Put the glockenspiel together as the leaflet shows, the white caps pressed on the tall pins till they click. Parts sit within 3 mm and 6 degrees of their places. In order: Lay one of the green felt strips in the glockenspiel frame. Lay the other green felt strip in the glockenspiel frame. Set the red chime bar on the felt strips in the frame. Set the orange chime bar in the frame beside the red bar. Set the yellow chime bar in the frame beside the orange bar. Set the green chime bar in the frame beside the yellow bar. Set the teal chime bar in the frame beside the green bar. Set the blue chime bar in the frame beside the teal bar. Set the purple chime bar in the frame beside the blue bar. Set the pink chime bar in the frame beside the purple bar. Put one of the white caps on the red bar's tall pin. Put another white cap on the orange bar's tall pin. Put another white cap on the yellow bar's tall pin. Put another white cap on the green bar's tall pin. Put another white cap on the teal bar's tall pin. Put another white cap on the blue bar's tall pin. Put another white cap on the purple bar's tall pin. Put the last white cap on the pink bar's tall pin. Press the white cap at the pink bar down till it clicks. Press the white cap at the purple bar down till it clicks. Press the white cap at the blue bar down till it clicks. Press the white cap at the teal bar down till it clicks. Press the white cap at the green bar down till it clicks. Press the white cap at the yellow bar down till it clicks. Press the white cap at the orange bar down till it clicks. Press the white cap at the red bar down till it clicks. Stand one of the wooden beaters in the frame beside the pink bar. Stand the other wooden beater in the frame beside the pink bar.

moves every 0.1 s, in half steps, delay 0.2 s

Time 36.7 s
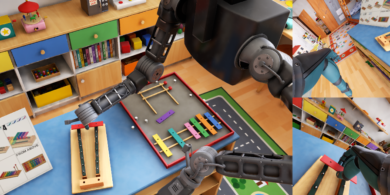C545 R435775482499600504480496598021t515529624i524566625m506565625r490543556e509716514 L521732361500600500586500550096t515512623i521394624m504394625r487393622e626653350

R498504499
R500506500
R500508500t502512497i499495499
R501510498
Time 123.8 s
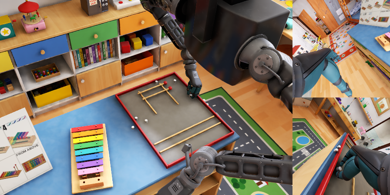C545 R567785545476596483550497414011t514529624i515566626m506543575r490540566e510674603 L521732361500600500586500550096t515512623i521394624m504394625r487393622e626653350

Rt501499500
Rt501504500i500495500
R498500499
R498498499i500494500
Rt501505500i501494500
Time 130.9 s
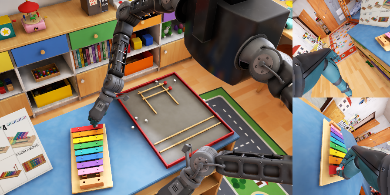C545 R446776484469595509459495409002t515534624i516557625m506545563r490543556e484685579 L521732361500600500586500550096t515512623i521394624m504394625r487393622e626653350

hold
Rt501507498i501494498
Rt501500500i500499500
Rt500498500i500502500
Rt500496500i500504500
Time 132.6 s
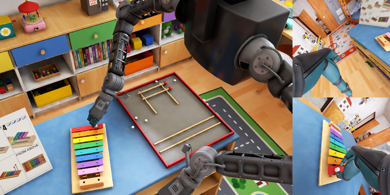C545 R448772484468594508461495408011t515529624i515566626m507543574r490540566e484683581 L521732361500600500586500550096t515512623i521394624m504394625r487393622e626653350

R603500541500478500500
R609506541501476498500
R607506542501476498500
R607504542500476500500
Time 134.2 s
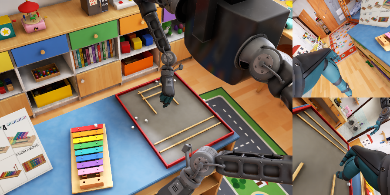C545 R531772516470595489524496403011t515529624i515566626m507543574r490540566e500667602 L521732361500600500586500550096t515512623i521394624m504394625r487393622e626653350

R607504542501476498500
R605502542502476499500
R607504542502476501500e522520502
R607504542500476500500e523524500
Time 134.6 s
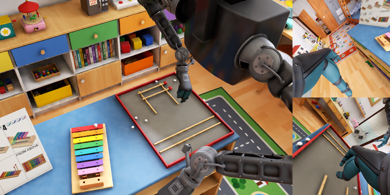C545 R555772526474595484542496409011t515529624i515566626m507543574r490540566e506669604 L521732361500600500586500550096t515512623i521394624m504394625r487393622e626653350

R603508541501476498500
R597512538502476499500
R577522530502482499500
R549536518501490498500
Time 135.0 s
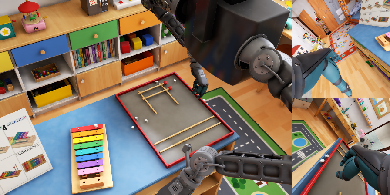C545 R577774534477595480557497418011t515529624i515566626m507543574r490540566e512675604 L521732361500600500586500550096t515512623i521394624m504394625r487393622e626653350

R521536508500496500500
R505520504500498500500
hold
R498500501
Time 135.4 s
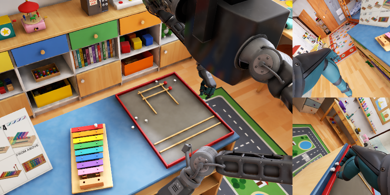C545 R584779536478595479561497421011t515529624i515566626m507543574r490540566e516680602 L521732361500600500586500550096t515512623i521394624m504394625r487393622e626653350

hold
hold
R500500500i500498500
R504502501t501505499i501494498m500500499r500500499
R508504502t500499500i500498500m499500500r500501500
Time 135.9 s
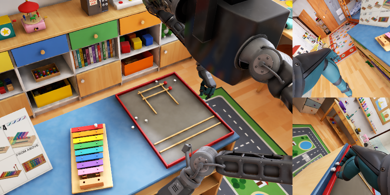C545 R584779537478595479561497421011t515529624i515565626m507543574r490540566e516679602 L521732361500600500586500550096t515512623i521394624m504394625r487393622e626653350

R512504503t500504499i500496499r500500499
R508506502t500506498i501493498m500500497r500500497
R502510501t501509498i502491497r500500497
R499512498t500498501i500504501m500500501r500500501
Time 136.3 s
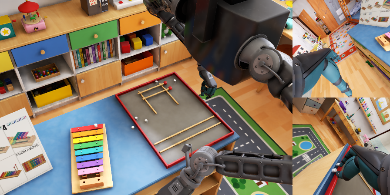C545 R585780537478595479561497421007t515531624i515562625m506543574r490540566e516680602 L521732361500600500586500550096t515512623i521394624m504394625r487393622e626653350

R499512498m500500502
R500512500i498508502
R498512499m500500501
R498512499
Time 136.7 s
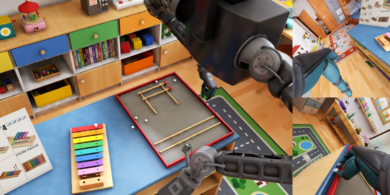C545 R585783537478595479561497421006t515532624i516562625m506543573r490540566e517682601 L521732361500600500586500550096t515512623i521394624m504394625r487393622e626653350

R497512497
R499512498
R499512498
R500510500
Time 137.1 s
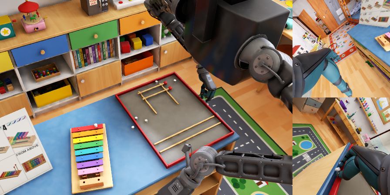C545 R585785537478595479561497421008t515530624i515564625m506543574r490540566e518683601 L521732361500600500586500550096t515512623i521394624m504394625r487393622e626653350

R500508500
R499506502
R500500500
hold
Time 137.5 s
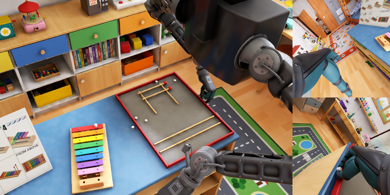C545 R585787536478595479561496421008t515530624i515564625m506543574r490540566e518684600 L521732361500600500586500550096t515512623i521394624m504394625r487393622e626653350

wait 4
Rt500501500
R499500502t500505500i500496500
hold
R499498502i500496500
Rt500504500i500495500
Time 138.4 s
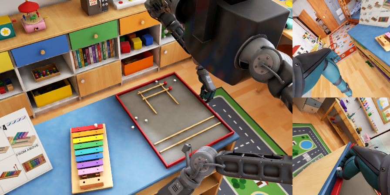C545 R585787537478595479561497421004t515534624i515561625m506543574r490540566e518684600 L521732361500600500586500550096t515512623i521394624m504394625r487393622e626653350

Rt500503499i500497499
Rt501507497i501492497m500500498r500500498
Rt501512495i502488495m500500497r500500497
R500496500i502489496
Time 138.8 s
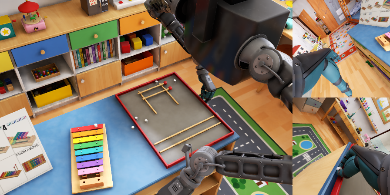C545 R585787537478595479561497421002t515534624i516560626m506543574r490540566e518684600 L521732361500600500586500550096t515512623i521394624m504394625r487393622e626653350

R498472499m500500497r500500497
R491448495500502500500m500500497r500500497
R461446483500510500500m500500497
R430462468500518500500t502511497m500500497r500500497
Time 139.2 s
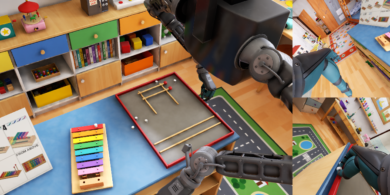C545 R584781536478595479560497420001t515535623i516559625m506543570r490540562e516681602 L521732361500600500586500550096t515512623i521394624m504394625r487393622e626653350

R409478456500524500500
R401488454500526500500m500500497r500501497
R399492453500526500500
R399494453500526500500m500500497r500501498
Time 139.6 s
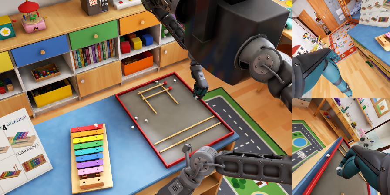C545 R567776529476596483548497412001t515535624i516559625m507544567r490540559e510674603 L521732361500600500586500550096t515512623i521394624m504394625r487393622e626653350

R399494453499526502500
R399494453499524502500
R401494454498524499500m500501498r500501499
R399492453498526499500
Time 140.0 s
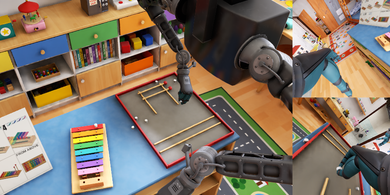C545 R549775521473596488533497406001t515535624i516559625m507544564r490541557e506672603 L521732361500600500586500550096t515512623i521394624m504394625r487393622e626653350

R399492453499526502500
R401492454499526502500
R401494454500526500500e475508485
R399494453500526500500
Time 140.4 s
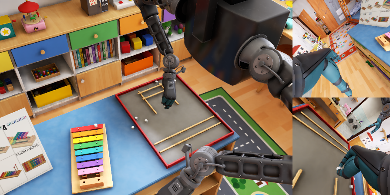C545 R525773510471595493513497401001t515535624i516559625m507545563r490542556e501672601 L521732361500600500586500550096t515512623i521394624m504394625r487393622e626653350

R397492452499526502500
R401492454500526500500
R401492454500524500500
R399494453499524502500
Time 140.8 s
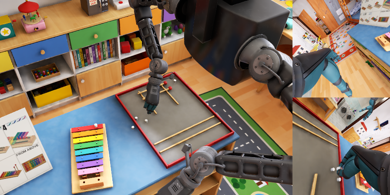C545 R504772501471596499495497400001t515535624i516559625m507545563r490542556e497674597 L521732361500600500586500550096t515512623i521394624m504394625r487393622e626653350

R398494455499526502500
R399492453500526500500
R399492453500526500500e473524463
R399492453500526500500
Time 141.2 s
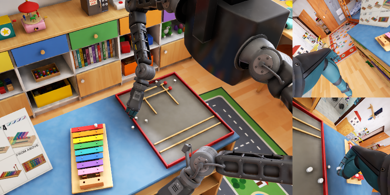C545 R483771491471596504477497403001t515535624i516559625m507545563r490542556e493680591 L521732361500600500586500550096t515512623i521394624m504394625r487393622e626653350

R398492455499526502500
R398494455499526502500
R402496456500524500500
R408500458498522499500
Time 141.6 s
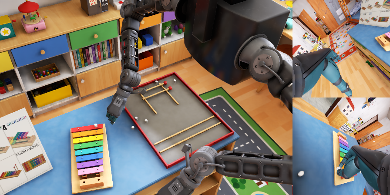C545 R463770482472595509459497409001t515535624i516559625m507545563r490542556e488686582 L521732361500600500586500550096t515512623i521394624m504394625r487393622e626653350

R434514469500516500500
R461528483500510500500
R488524492
R496510499499502502500
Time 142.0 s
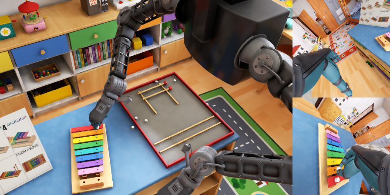C545 R448772475474596513449497414001t515535624i516559625m507545563r490542556e485691574 L521732361500600500586500550096t515512623i521394624m504394625r487393622e626653350

hold
hold
hold
R499504502501500504500
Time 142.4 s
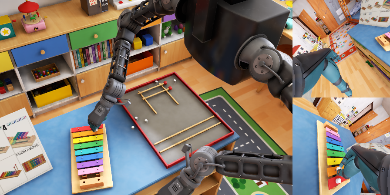C545 R448774475473595513448497415001t515535624i516559625m507545563r490542556e485692573 L521732361500600500586500550096t515512623i521394624m504394625r487393622e626653350

R499508502500500506500
R499510502e499502498
R500508500
R498508499
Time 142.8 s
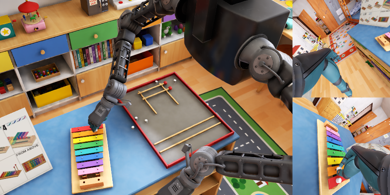C545 R448775475471595513448495415001t515535624i516559625m507545563r490542556e486693573 L521732361500600500586500550096t515512623i521394624m504394625r487393622e626653350

R500508500
R502506501
hold
hold
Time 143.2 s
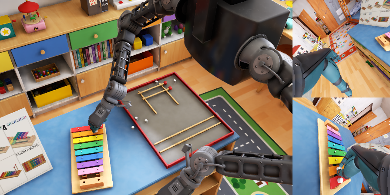C545 R447776476470595513448495415001t515535624i516559625m507545563r490542556e486693572 L521732361500600500586500550096t515512623i521394624m504394625r487393622e626653350

hold
Rt501506498i501495498
Rt500500499i500499500
Rt500498500i500502500
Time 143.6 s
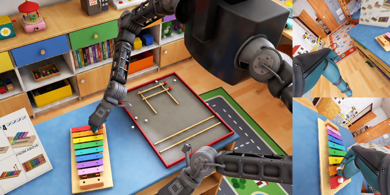C545 R448776476470595513448495415002t515535624i516559625m507545563r490542556e486693572 L521732361500600500586500550096t515512623i521394624m504394625r487393622e626653350

Rt500496500i500504500
hold
hold
Rt500497500i499501500m500499505r500499504
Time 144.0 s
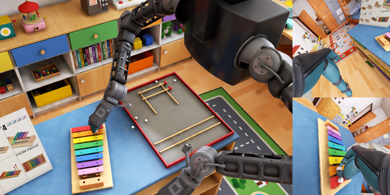C545 R448776476470595513448495415006t515532624i516562625m507545563r490542556e486693572 L521732361500600500586500550096t515512623i521394624m504394625r487393622e626653350

Ri499501500m500498507r500498506
Rt500498501m500498506r500498508
Ri500501501m500500507
R500496500i500501500m500501504r500500504
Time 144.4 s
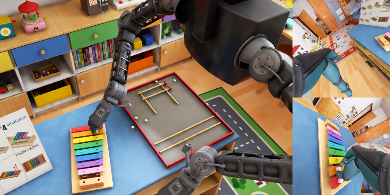C545 R448776476470595513448495415009t515529624i515564625m507543568r490541560e486693572 L521732361500600500586500550096t515512623i521394624m504394625r487393622e626653350

R500492500m499501504
R508480502500498500500
R524464509500494500500r500500501
R550464522502488501500m500500501
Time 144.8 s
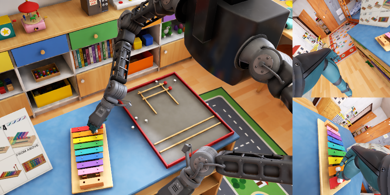C545 R448775476470595513448495415011t515529625i515565625m506543573r490540565e486693572 L521732361500600500586500550096t515512623i521394624m504394625r487393622e626653350

R582482533502482501500
R603500539500478500500
R611506541501476498500
R608504543501476498500e521470543
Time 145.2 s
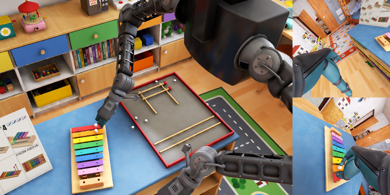C545 R463770481469594510459495409011t515529625i515566625m506543574r490540566e489687582 L521732361500600500587500550096t515512623i521394624m504394625r487393622e626653350

R608504543501476498500e518470538
R608504543500476500500
R610504543500476500500
R608504543501474498500
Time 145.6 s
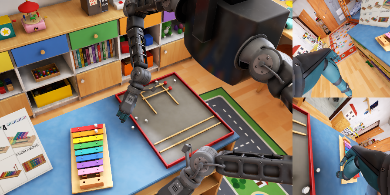C545 R483770489468595505473496404011t515529625i515566625m506543574r490540566e492683589 L521732361500600500586500550096t515512623i521394624m504394625r487393622e626653350

R608504543502476499500
R607504542502476499500
R608504543501476498500
R608504543501476498500
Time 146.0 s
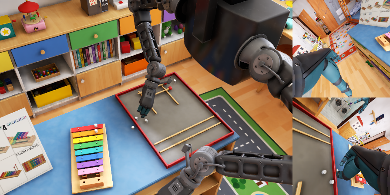C545 R505771498468595500490497401011t515529625i515566625m506543574r490540566e497678595 L521732361500600500586500550096t515512623i521394624m504394625r487393622e626653350

R608504543500476500500e519492514
R609504541500476500500e518496511
R607504542501476498500
R608504543501476498500
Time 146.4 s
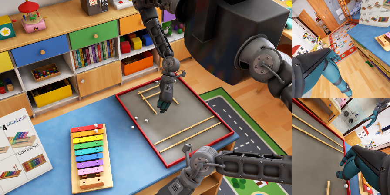C545 R528771506469595494507496400011t515529625i515566625m506543574r490540566e502676599 L521732361500600500586500550096t515512623i521394624m504394625r487393622e626653350

R608504543501476498500
R608504543501476498500
R607504542502474499500
R608502543502474501500
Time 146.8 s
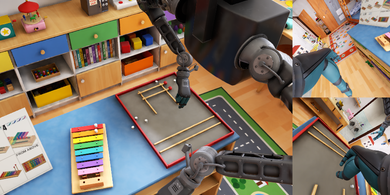C545 R550772515471595489524496403011t515529625i515566625m506543574r490540566e507676601 L521732361500600500586500550096t515512623i521394624m504394625r487393622e626653350

R608504543500476500500
R605506542501478498500e530520498
R597512540501478498500
R577522530501482498500
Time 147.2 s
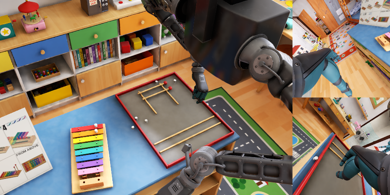C545 R575773525474595484542497409011t515529625i515566625m506543574r490540566e515680602 L521732361500600500586500550096t515512623i521394624m504394625r487393622e626653350

R551536518501488498500
R523536508
R505520504
hold
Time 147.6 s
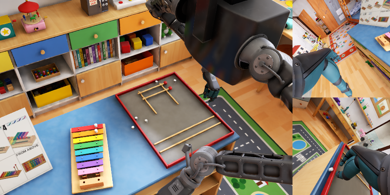C545 R587778529476595482551497414011t515529625i515566625m506543574r490540566e520684601 L521732361500600500586500550096t515512623i521394624m504394625r487393622e626653350

hold
hold
R502502501
R506504502
R510506503
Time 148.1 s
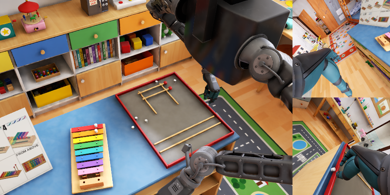C545 R587779529476595482550497414011t515529625i515566625m506543574r490540566e520685600 L521732361500600500586500550096t515512623i521394624m504394625r487393622e626653350

R510506503
R504508501
R500512500
R499514498
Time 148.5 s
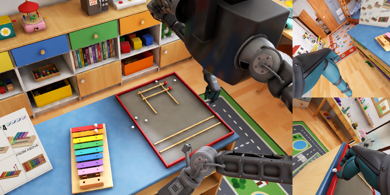C545 R588780530476595482551497414011t515529625i515566625m506543574r490540566e521686600 L521732361500600500586500550096t515512623i521394624m504394625r487393622e626653350

R499512498
R498510499
R498512499
R498512499
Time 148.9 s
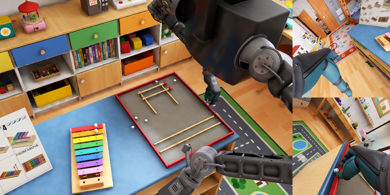C545 R588783529476595482550497414011t515529625i515566625m506543574r490540566e522687599 L521732361500600500586500550096t515512623i521394624m504394625r487393622e626653350

R499512498
R498512499
R498512499
R498510499
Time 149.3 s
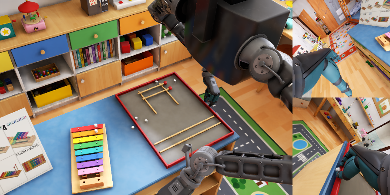C545 R588785529476595482550497414011t515529625i515566625m506543574r490540566e523689598 L521732361500600500586500550096t515512623i521394624m504394625r487393622e626653350

R500506500
R500504500t500499500
R500500500
hold
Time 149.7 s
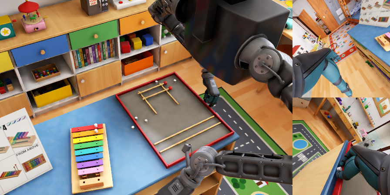C545 R588787529476595482551497414011t515529625i515566625m506543574r490540566e523689598 L521732361500600500586500550096t515512623i521394624m504394625r487393622e626653350

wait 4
Rt500505500i500497501
R500498500
Rt500506500i500496500
R500498500t500505500i500493500
Rt500505500i501493500
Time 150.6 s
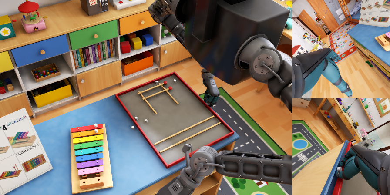C545 R588786529476595482550497414006t515532625i516563626m506543574r490540566e523689598 L521732361500600500586500550096t515512623i521394624m504394625r487393622e626653350

Rt500505500i501494500
Rt500505498i501495498m500500499
R500496500t501510496i501491496m500500497r500500497
R496472499t501514494i502487494
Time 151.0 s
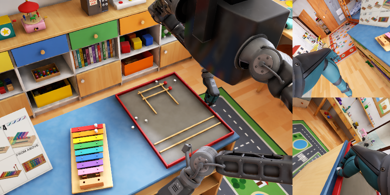C545 R588786529476595482550497414002t515534625i516560627m506543574r490540566e523689598 L521732361500600500586500550096t515512623i521394624m504394625r487393622e626653350

R489446495500502500500m500500497r500500497
R459446482500508500500i502487496m500500497r500500497
R426462467500514500500t501513496i502487496m500500497
R407480455500518500500t502513496m500500497r500500497
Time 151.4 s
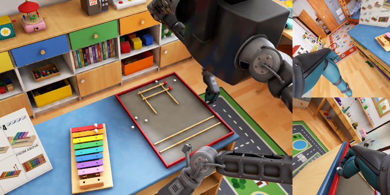C545 R587781529476596482550497414000t515536624i516559625m506543572r490540563e521686600 L521732361500600500586500550096t515512623i521394624m504394625r487393622e626653350

R401490454499520502500t502509498i502490497m500500497r500501497
R399494453499520502500t502506499i501494498m500500497
R397492452500520500500m500500497r500501498
R397492452500520500500m500501498r500501499
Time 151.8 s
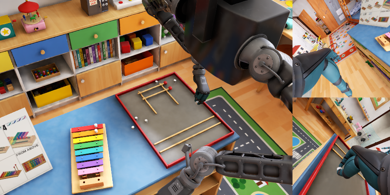C545 R567775520474596486538497408001t515535624i516559626m506544568r490541559e513680601 L521732361500600500586500550096t515512623i521394624m504394625r487393622e626653350

R399494453498520499500t501507498
R399494453498520501500e468496489
R399494453499520502500
R397492452500520500500
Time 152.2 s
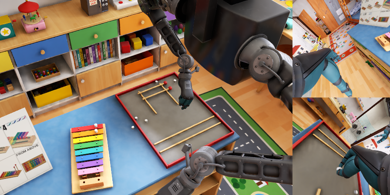C545 R549774512473596489526497404002t515535625i516559626m506545565r490542558e508679600 L521732361500600500586500550096t515512623i521394624m504394625r487393622e626653350

R399494453500520500500
R396492454499520502500
R397492452499522502500
R399492453500520500500
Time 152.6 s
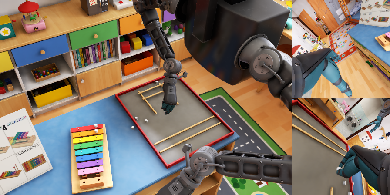C545 R525773501471595494511497401002t515535625i516559626m506545565r490542558e501679597 L521732361500600500586500550096t515512623i521394624m504394625r487393622e626653350

R399494453500520500500
R397494452500520500500e468514472
R397494452500520500500e467514468
R397492452500520500500e470516467
